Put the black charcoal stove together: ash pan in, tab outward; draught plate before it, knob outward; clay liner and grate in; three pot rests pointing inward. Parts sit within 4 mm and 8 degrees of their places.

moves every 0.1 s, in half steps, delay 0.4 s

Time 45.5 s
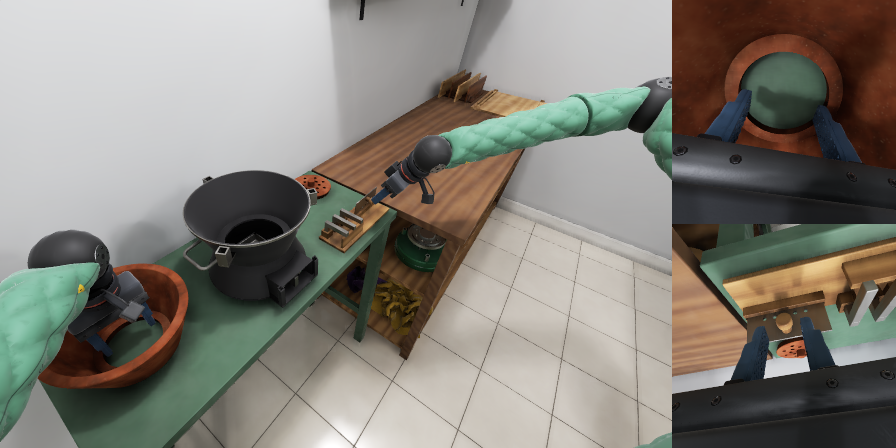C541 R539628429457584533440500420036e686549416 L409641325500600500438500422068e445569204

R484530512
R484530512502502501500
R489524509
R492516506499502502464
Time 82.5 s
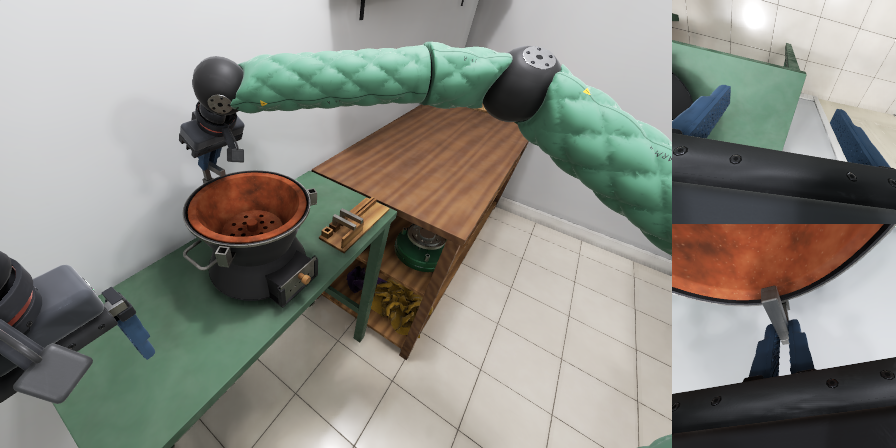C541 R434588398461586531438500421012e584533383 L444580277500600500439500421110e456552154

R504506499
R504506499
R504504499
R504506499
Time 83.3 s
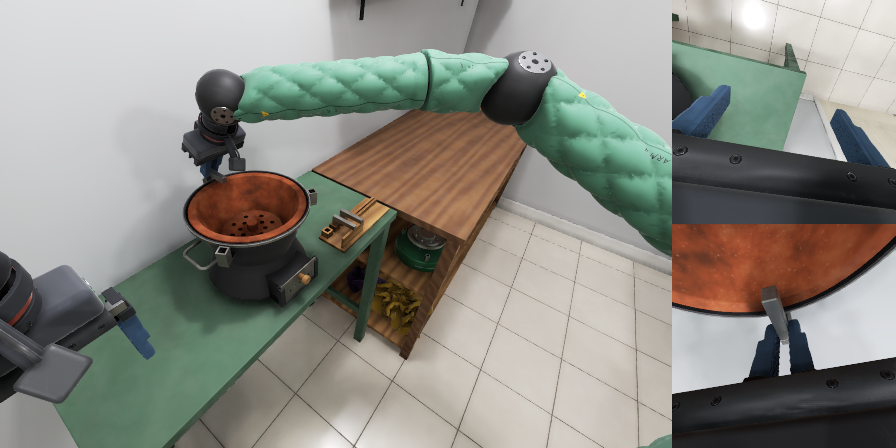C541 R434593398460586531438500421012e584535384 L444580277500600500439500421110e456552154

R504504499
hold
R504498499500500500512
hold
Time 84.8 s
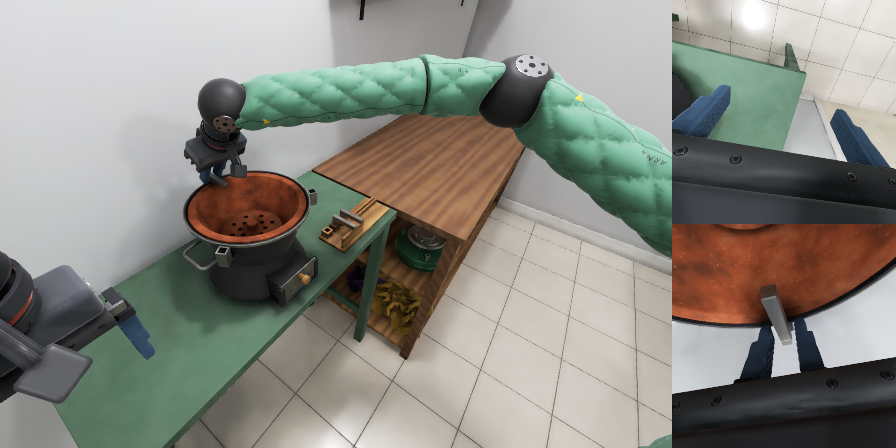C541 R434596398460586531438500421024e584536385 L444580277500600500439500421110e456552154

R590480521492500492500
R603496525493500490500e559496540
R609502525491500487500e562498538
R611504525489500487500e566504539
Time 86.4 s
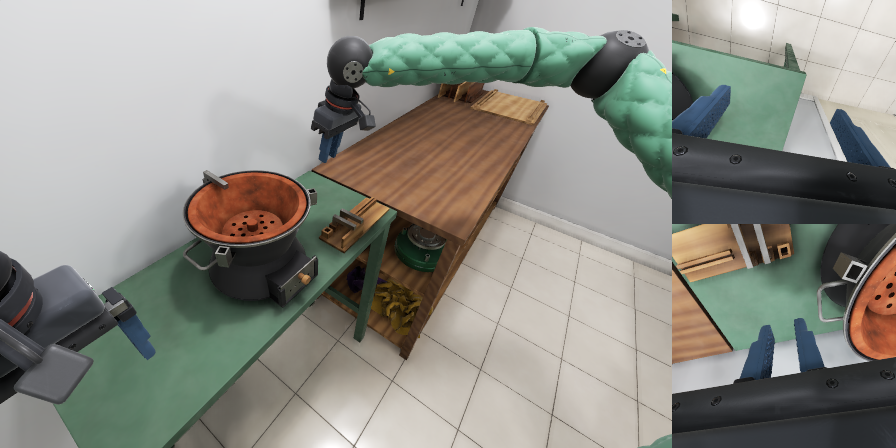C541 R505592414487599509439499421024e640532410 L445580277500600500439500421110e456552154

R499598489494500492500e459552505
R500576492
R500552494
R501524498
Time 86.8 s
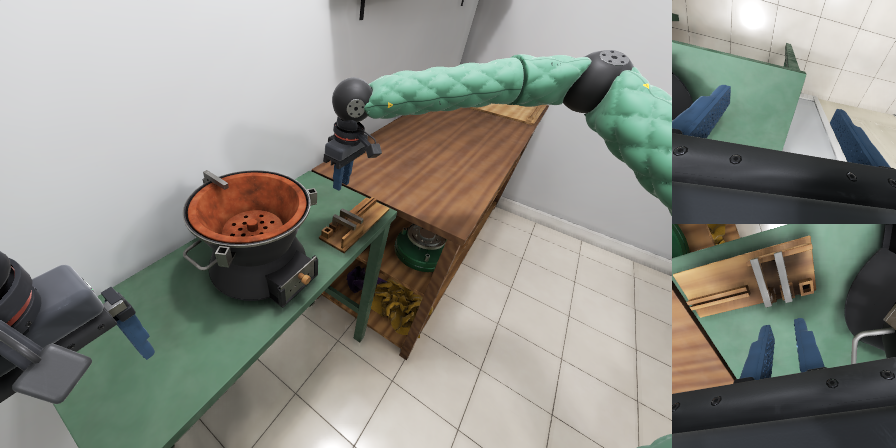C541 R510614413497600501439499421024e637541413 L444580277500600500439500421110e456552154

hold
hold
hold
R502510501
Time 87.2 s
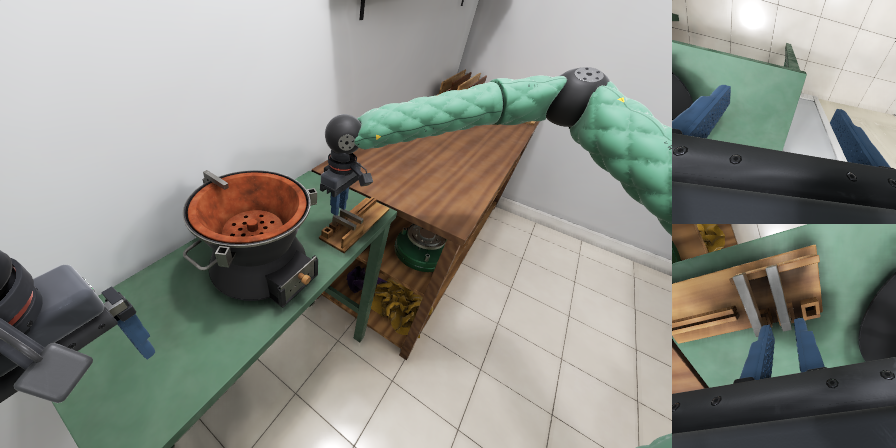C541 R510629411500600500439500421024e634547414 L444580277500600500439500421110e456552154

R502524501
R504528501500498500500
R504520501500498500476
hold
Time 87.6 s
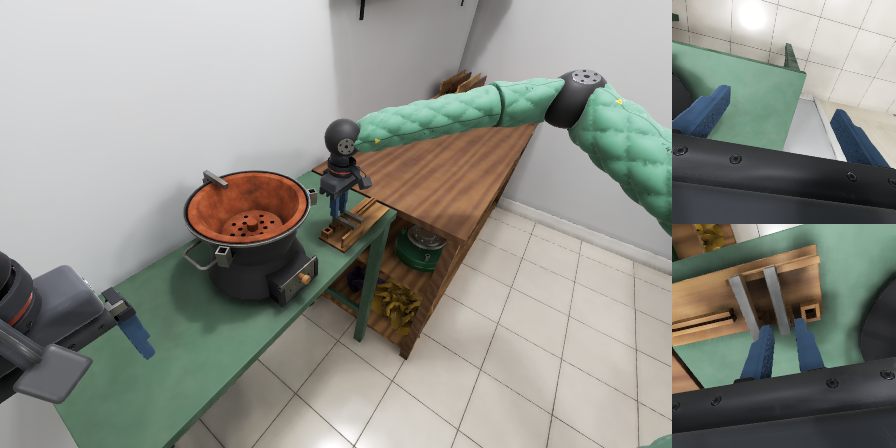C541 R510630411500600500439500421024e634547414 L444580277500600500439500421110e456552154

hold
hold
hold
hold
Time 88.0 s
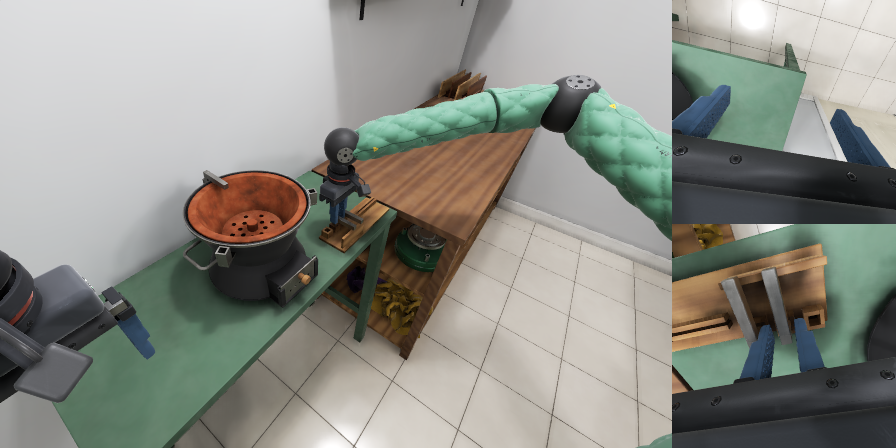C541 R510635412500600500439500420024e634550414 L444580277500600500439500421110e456552154

hold
R502476499
R502454499502502501500e491482493
R502438501502506501500
R504434501500514500500
R506440502498524499500
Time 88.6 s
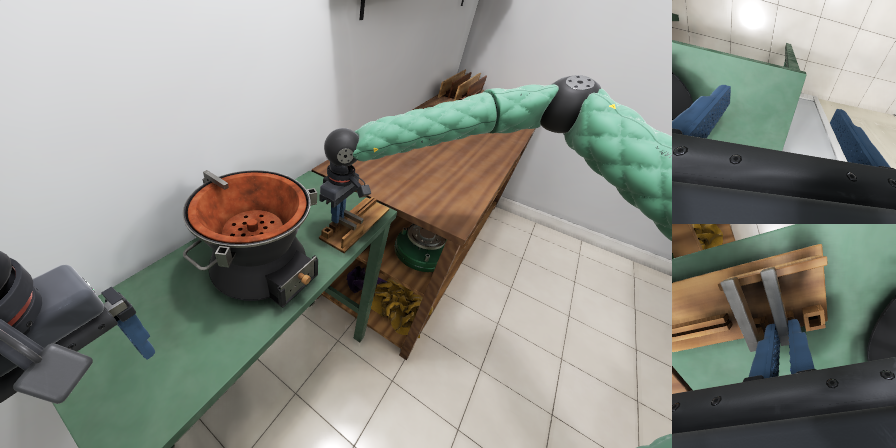C541 R510635411500600500439500420012e634549414 L444580277500600500439500421110e456553154

R505442504500532500500
R505446504500536500500e490478491
R505444504500538500500e491474489
R507444504500538500500e491476489
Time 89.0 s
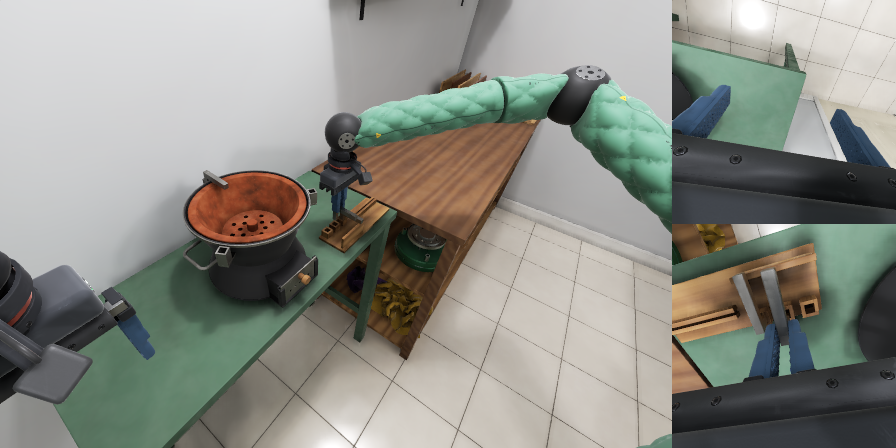C541 R510623412500600500433500425012e636543413 L444580277500600500439500421110e456552154

R507446504500538500500e490480491
R505446504500538500500e490480491
R504448501500538500500e488480490
R502452499500538500500e484482489
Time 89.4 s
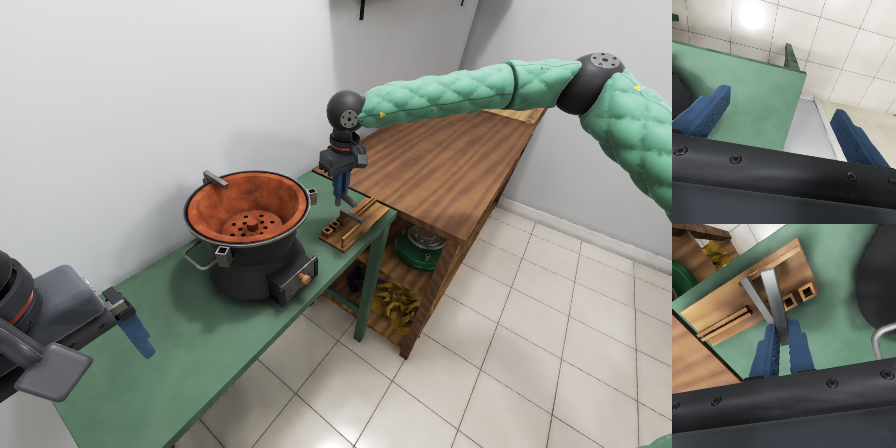C541 R511612412500600500416500446012e637536411 L444580277500600500439500421110e456553154

R499454498499538502500e482484489
R497454495499538502500e480484488
R498458493500538500500e479484488
R496460491500538500500e475482487
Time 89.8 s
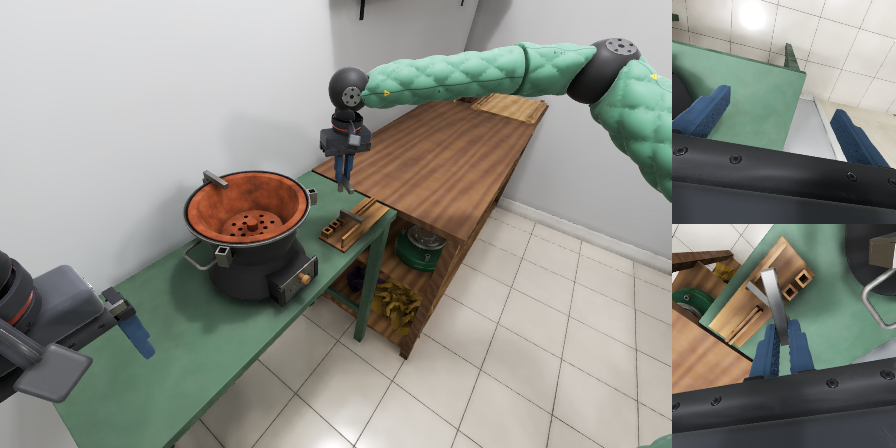C541 R511601413500600500404500472012e638530409 L444580277500600500439500421110e456552154

R493464490500538500500
R491468487500538500500
R490470485500538500500
R486472482499538502500
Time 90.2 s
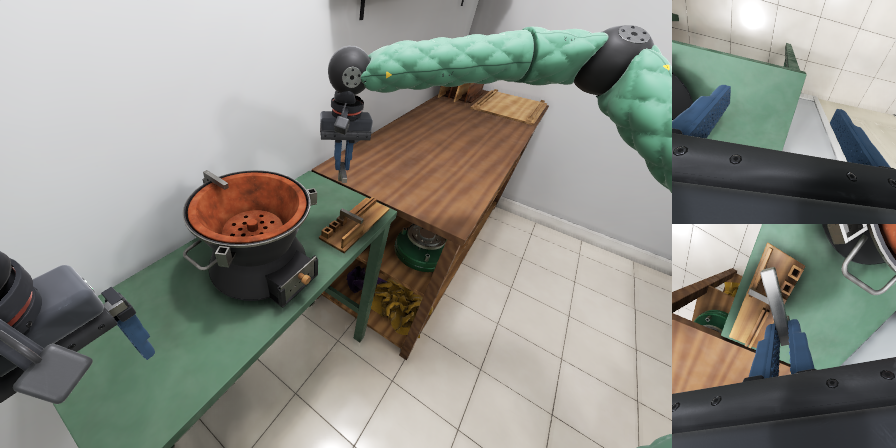C541 R510592412500600500400500500012e637525406 L444580277500600500439500421110e456552154

R485474479499538502500
R484478477500538500500e462484481
R480480476500538500500e458482478
R477482473500538500500
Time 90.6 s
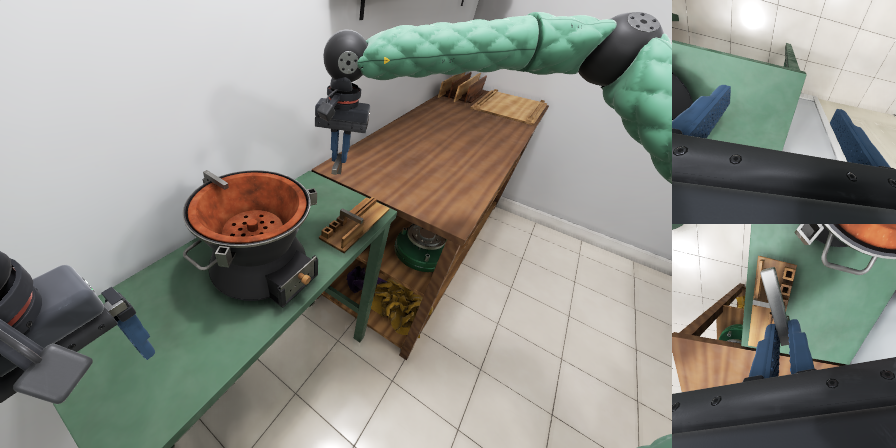C541 R507586409500600500404500528012e634520404 L444580277500600500439500421110e456552154

R477488471500538500500
R476490468499538502500
R474492466499538502500
R472496465500538500500
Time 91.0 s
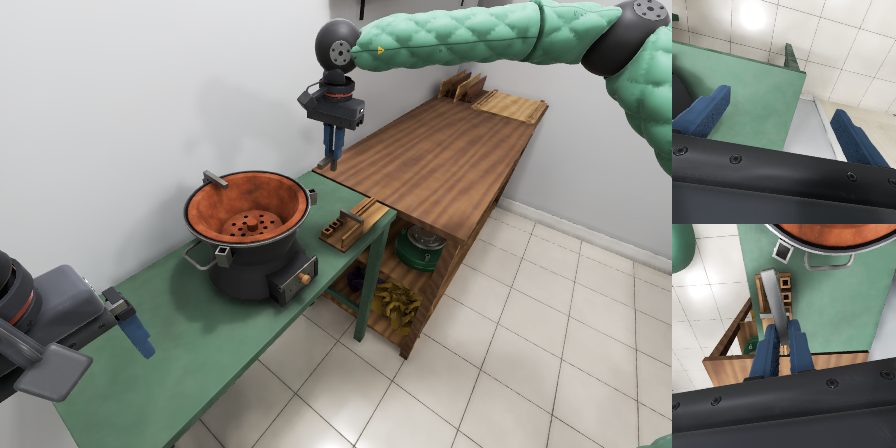C541 R502582404500600500416500554012e629515400 L444580277500600500439500421110e456552154

R472502465500536500500e447494475
R475512470499536502500
R483516479499536502500
R493518488500530500500
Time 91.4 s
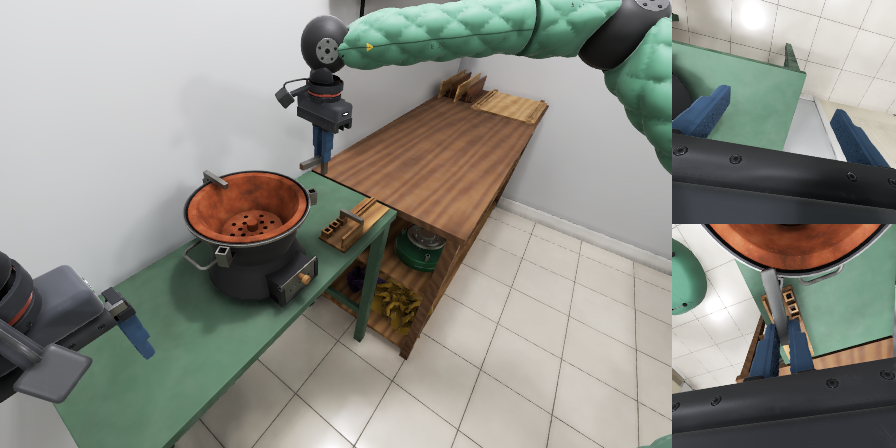C541 R496581397500600500434500575012e623512396 L444580277500600500439500421110e456552154

R500516494500520500500
R502508499500510500500
hold
R502496499
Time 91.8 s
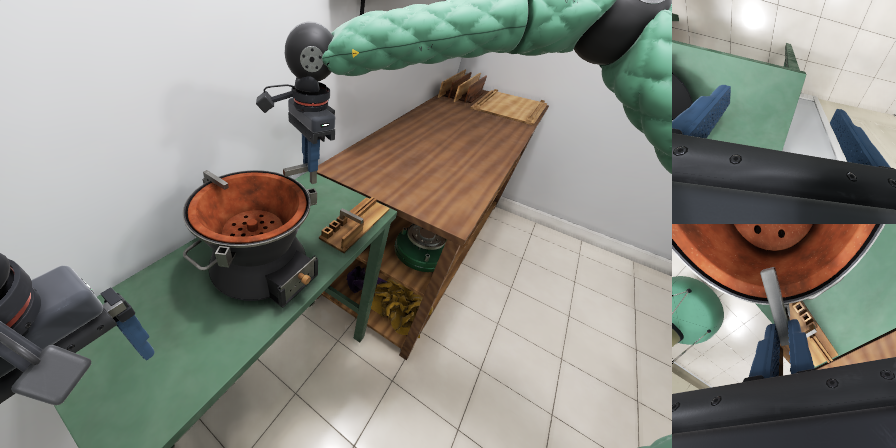C541 R491584391499600500457500590012e618510392 L444580277500600500439500421110e456552154

hold
hold
R504500501
R506504502
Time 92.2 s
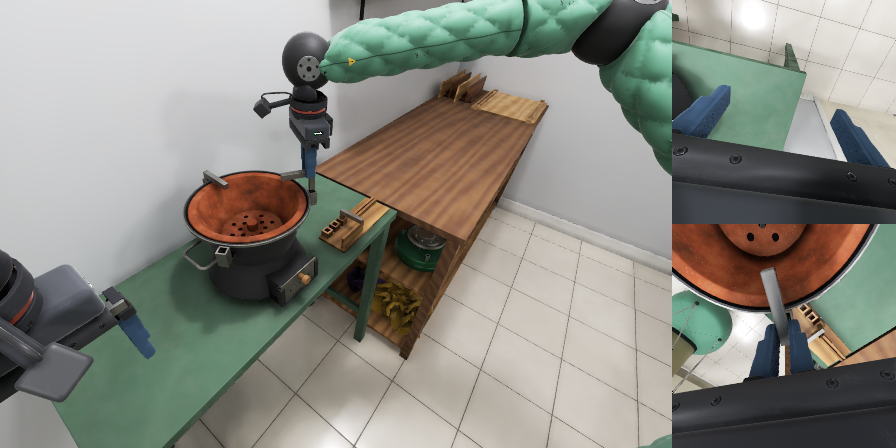C541 R491587391500600500463500593012e617510392 L444580277500600500439500421110e456552154

R506508502
R504508499
R502506499
R502506501
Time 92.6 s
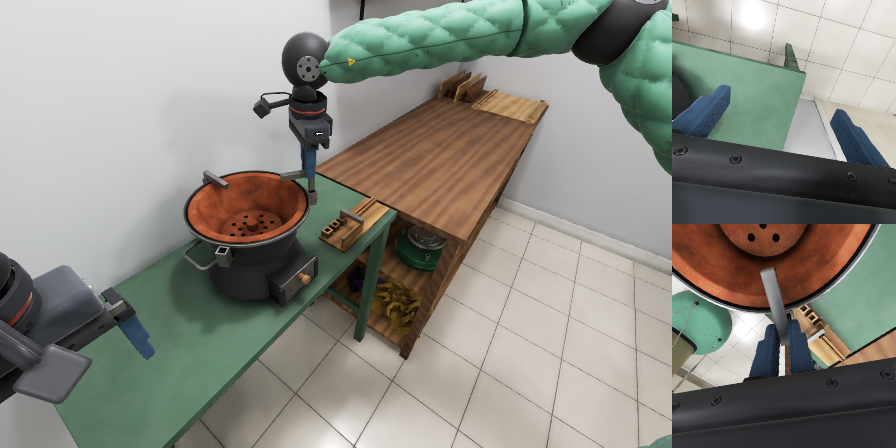C541 R491587391500600500462500593012e617511392 L444580277500600500439500421110e456552154

R504508499
R504506499
R504504499
R502506499
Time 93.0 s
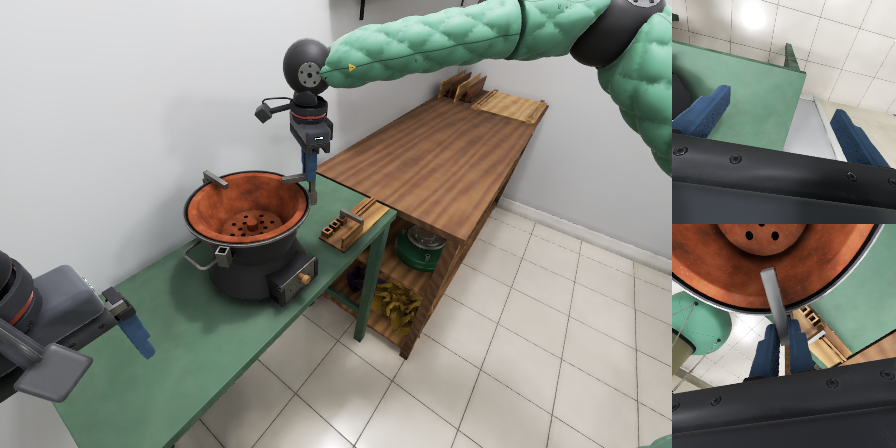C541 R491589391500600500462500593012e617511393 L444580277500600500439500421110e456552154

R502508499
R502506499
R504506499e482512499
R504506499e482512499
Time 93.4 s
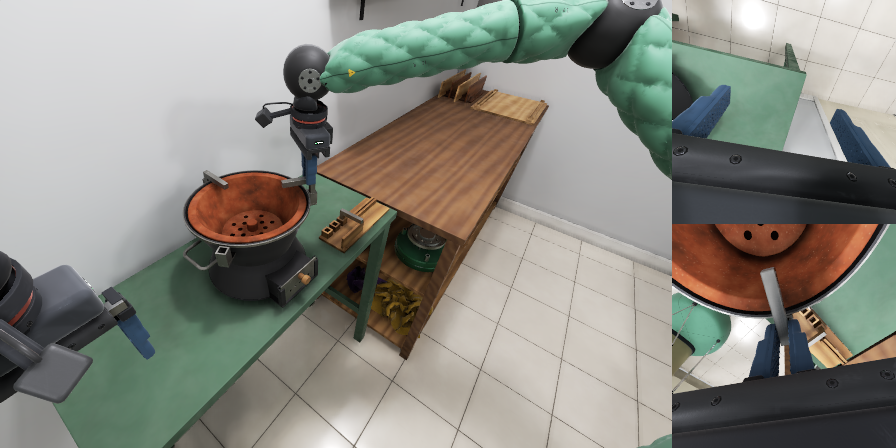C541 R491591391500600501462499593012e617512393 L444580277500600500439500421110e456552154

R504506499e482514499
R502508499
R502508499
R504506499
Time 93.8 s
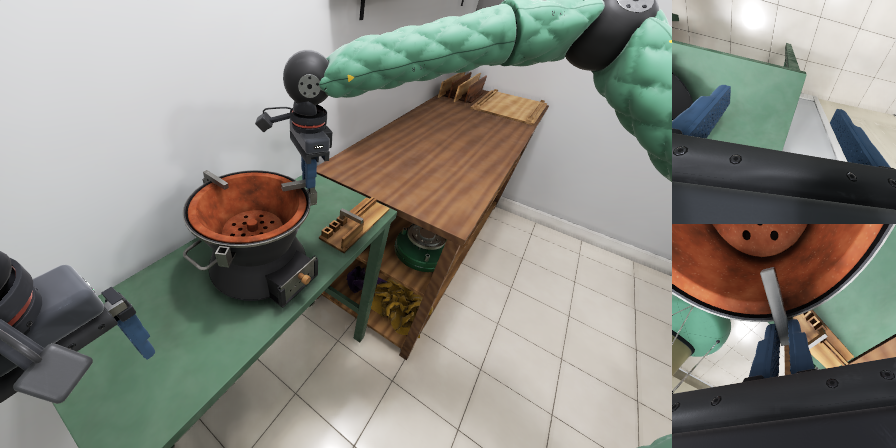C541 R491593391500600500462500593012e617513393 L444580277500600500439500421110e456552154

R504502499
R504502499500500500512
hold
hold
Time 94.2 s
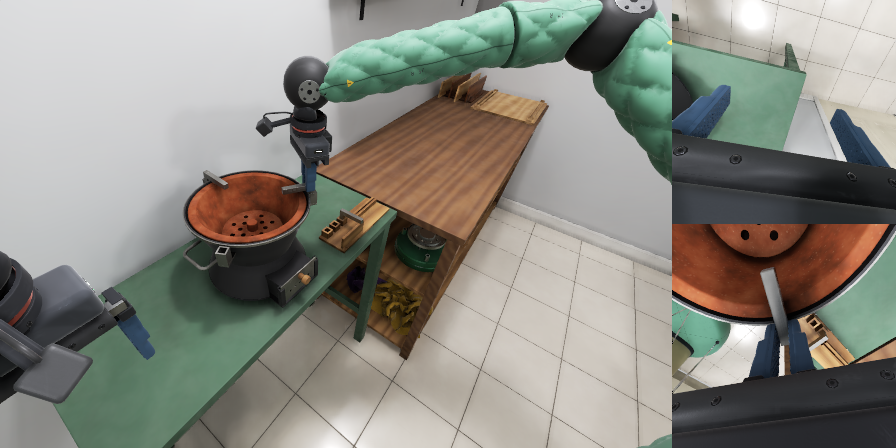C541 R491596391500600501462499593012e616513393 L444580277500600500439500421110e456552154

hold
hold
hold
R504470501
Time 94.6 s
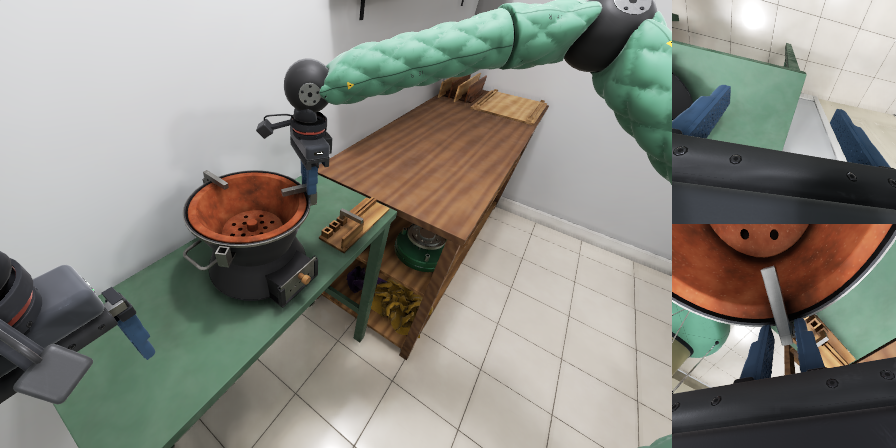C541 R491596391500600501462499593024e616514394 L444580277500600500439500421110e456552154

R505446504499502502500
R517434515499508502500
R529440529500516500500
R547460548498526499500e522490504
R557488562498534499500
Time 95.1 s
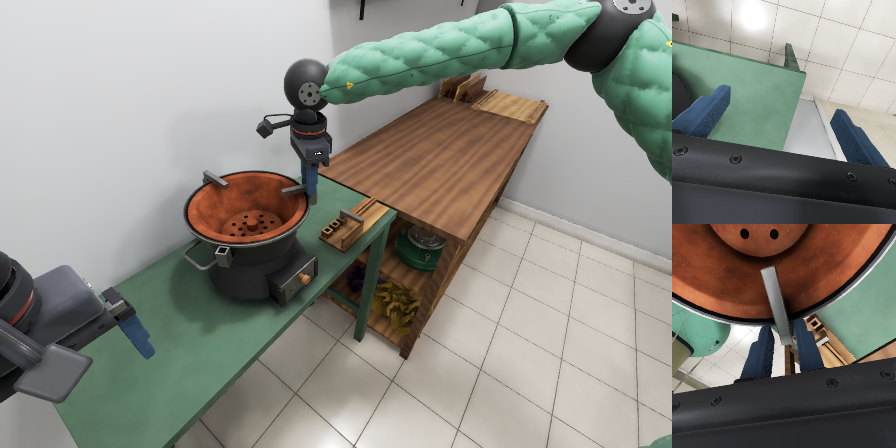C541 R491593391500600500462500593024e617512393 L444580277500600500439500421110e456552154

R560504567500538500500
R557514564500538500500e532526528
R551520556500538500500e528540533
R547530548500540500500e519538528
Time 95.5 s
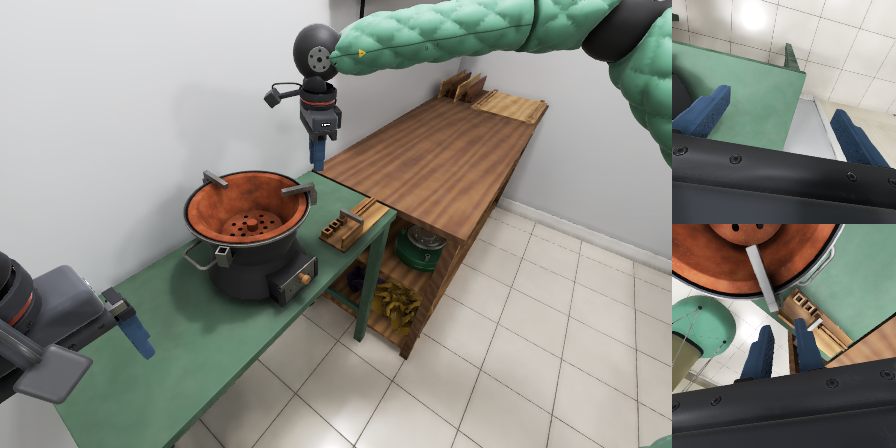C541 R496584397500600500473500596024e623509393 L444580277500600500439500421110e456552154

R539540540501538498500e510536524
R533548532500538500500e506548529
R523556523500538500500e499550527
R518566516500540500500e489538518
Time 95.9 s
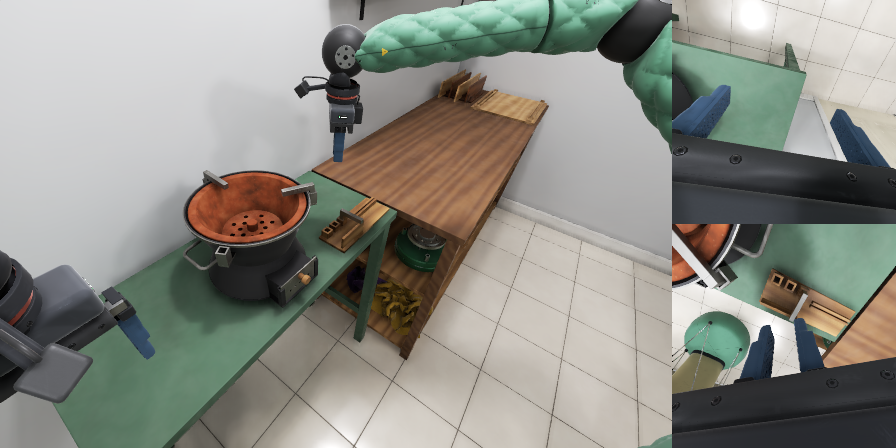C541 R509587412499600499505501600024e636513400 L444580277500600500439500421110e456552154

R512576508500540500500e484548520
R506584502500538500500e478566525
R502598499500532500500
R501600496500526500500
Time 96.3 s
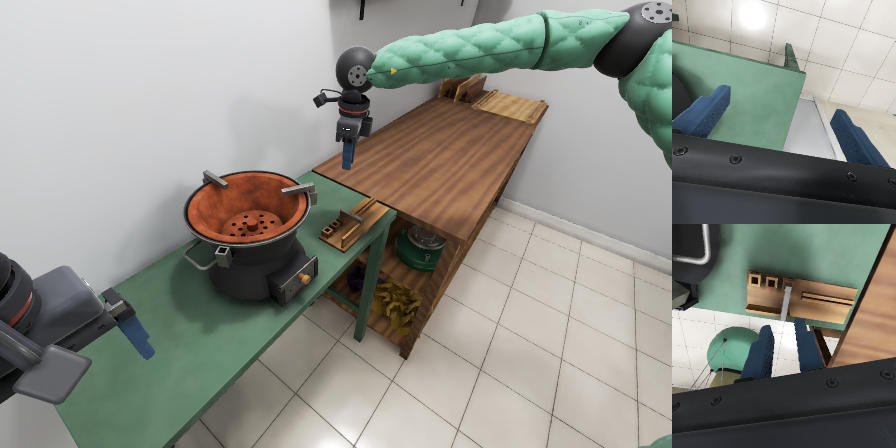C541 R515599418500600499533501594024e640520405 L444580277500600500439500421110e456552154

R501582496500516500500
R501556498499508502500
R502526499
hold
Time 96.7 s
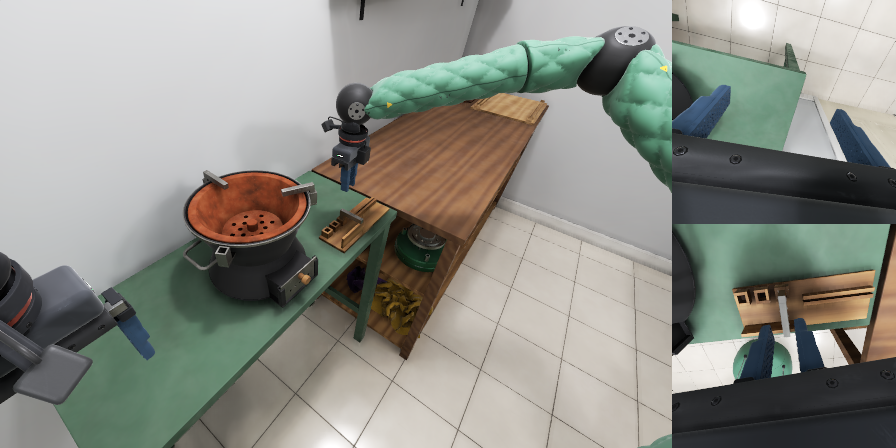C541 R515619419500600499557500582024e638530409 L444580277500600500439500421110e456552154

hold
hold
R500512500502500499500
R498526501e474528503
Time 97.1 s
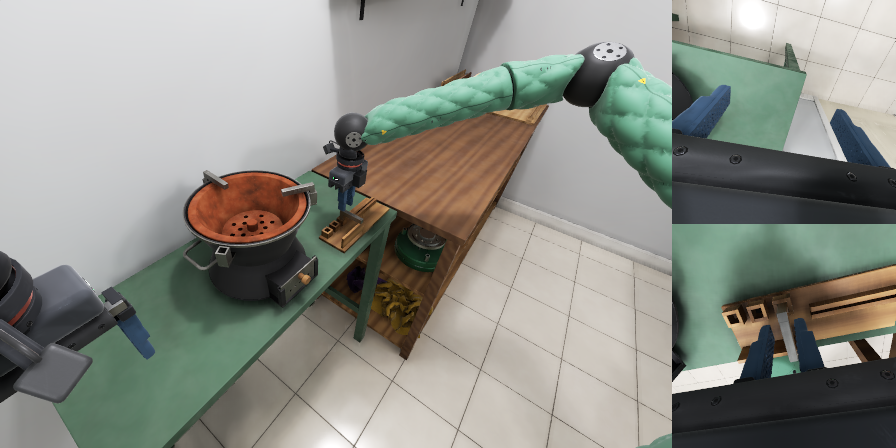C541 R515629418500600499561501579024e637534410 L444580277500600500439500421110e456552154

R500528500e481542509
R502520501500500500476e487542511
Re488530507
hold
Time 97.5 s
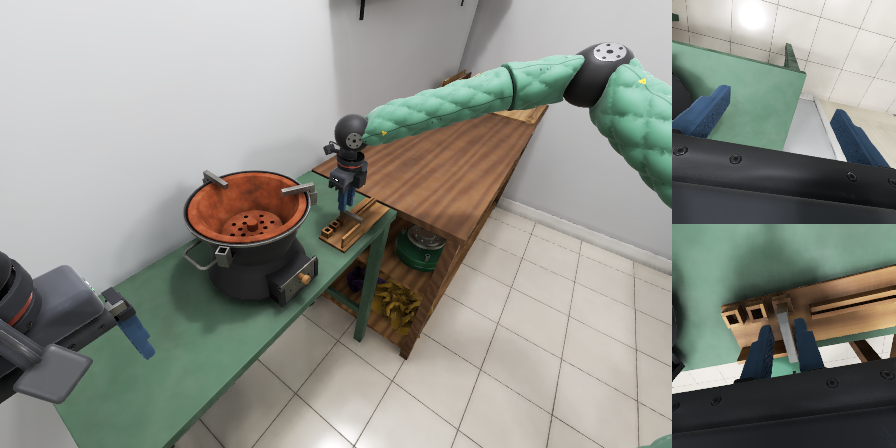C541 R515631418500600500561500579024e635535410 L444580277500600500439500421110e456552154

hold
hold
hold
hold
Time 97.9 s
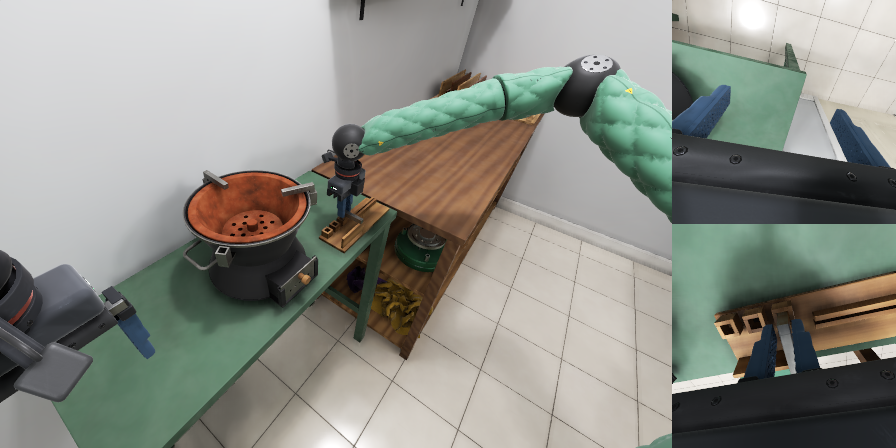C541 R515635418500600500561500579012e636540412 L444580277500600500439500421110e456552154

hold
hold
R502474499
R502452499
R504434501500496500500
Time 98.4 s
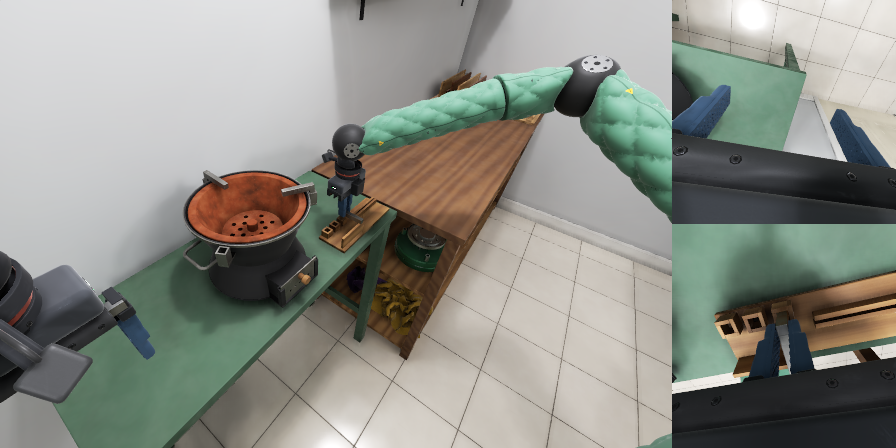C541 R515635418500600500561499579012e636540412 L444580277500600500439500421110e456552154

R504432499500490500500
R506422502500480500500
R505412504500468500500e498478491
R505408504500464500500
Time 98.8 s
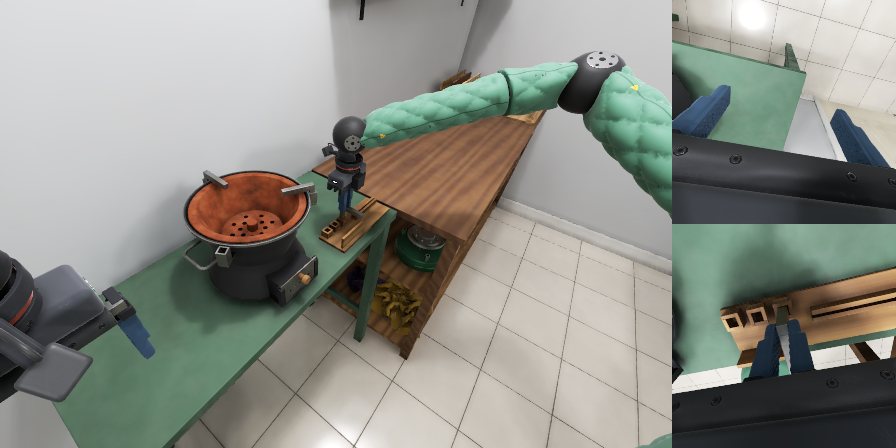C541 R515627418500600500560499580012e637536411 L444580277500600500439500421110e456552154

R504406501500462500500
R501412496500462500500
R496420493500462500500
R490426485500462500500e474486489
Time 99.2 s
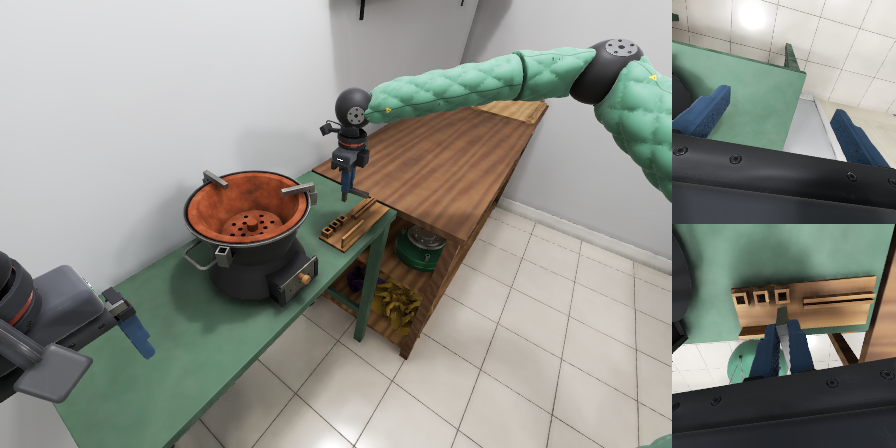C541 R515613419500600501546499589012e640532410 L444580277500600500439500421110e456552154

R486434477500460500500e468486487
R480444469500460500500e462490487
R475454464500462500500
R468462458500462500500
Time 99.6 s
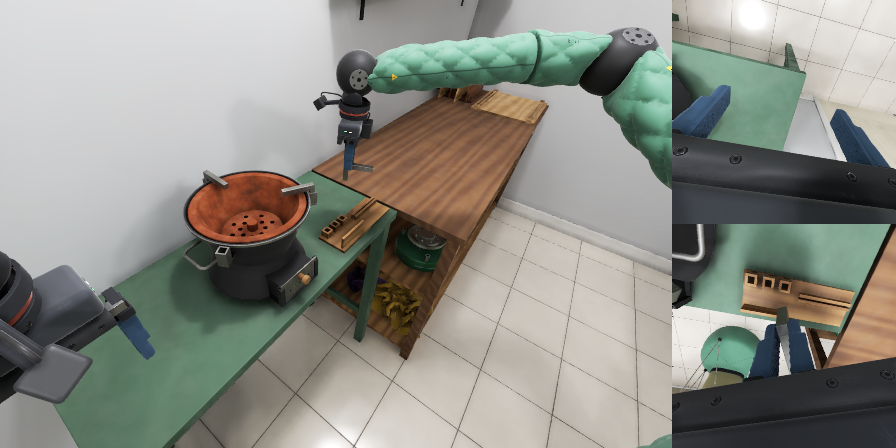C541 R514595418500600501519499598012e641527409 L444580277500600500439500421110e456552154

R462470450500462500500
R456478442500462500500
R452486435500462500500
R449494432500462500500e427506477
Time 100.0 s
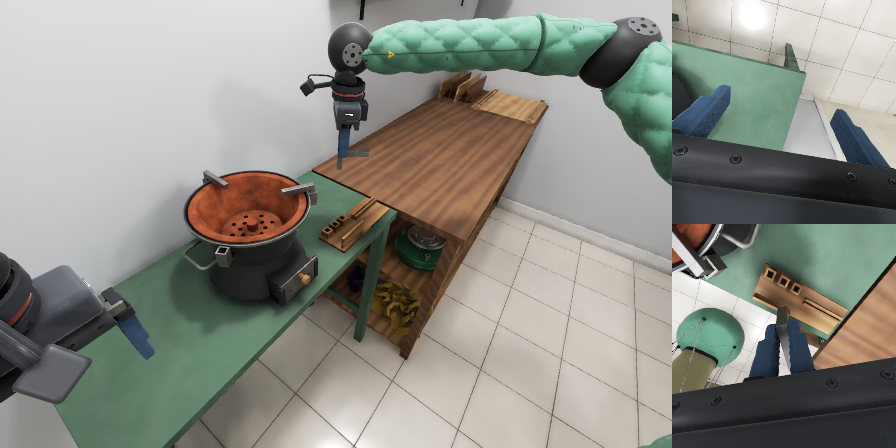C541 R508583410500600501487499599012e635523405 L444580277500600500439500421110e456552154

R447498429500462500500e424506474
R444496426500460500500e422512474
R444498426500462500500e420516473
R445498429500462500500e423518472
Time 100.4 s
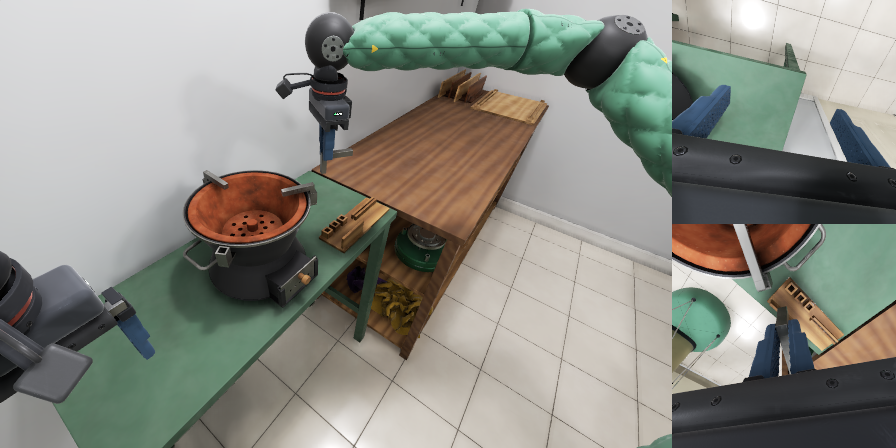C541 R497581397500600501460499592012e625523402 L444580277500600500439500421110e456552154

R444498424498460501500e420516467
R446498427499462502500
R446498427500462500500
R445496429500462500500
